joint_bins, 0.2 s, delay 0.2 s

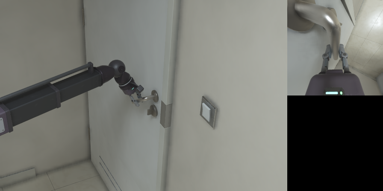R joints -59 183 178 -20 -68 -89, 574 753 1041, 47 17 -87, -38 -85 -37, 17. Torso joints 710. Camera 1056 -788 2200, -24 79 -57, 95 31 3

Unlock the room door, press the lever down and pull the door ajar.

126 120 120 125 126 136 0 127
